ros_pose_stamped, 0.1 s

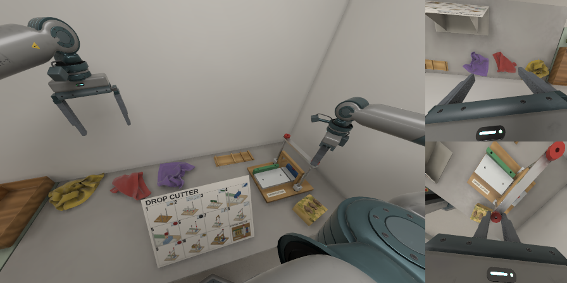R 302 -663 1084, 0 0 -100, 33 -95 0, 31. L 682 99 1285, 0 0 -100, 0 100 0, 128. Base. Camera 130 -42 1570, 68 -35 -64, -46 -89 0
right_pose: {position: {x: 0.3025, y: -0.6631, z: 1.0845}, orientation: {x: -0.986, y: -0.165, z: 0.000, w: 0.001}}
right_gripper: {position: 0.0305}
left_pose: {position: {x: 0.6823, y: 0.0991, z: 1.2849}, orientation: {x: 0.000, y: -1.000, z: -0.001, w: 0.001}}
left_gripper: {position: 0.1280}
base: {forward: 0.0000, left: 0.0000, turn_left: 0.000}

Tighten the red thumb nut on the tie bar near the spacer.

right_pose: {position: {x: 0.3026, y: -0.6635, z: 1.0851}, orientation: {x: -0.987, y: -0.160, z: 0.000, w: 0.002}}
right_gripper: {position: 0.0206}
left_pose: {position: {x: 0.6823, y: 0.0990, z: 1.2848}, orientation: {x: 0.000, y: -1.000, z: -0.001, w: 0.001}}
base: {forward: 0.0000, left: 0.0001, turn_left: 0.000}
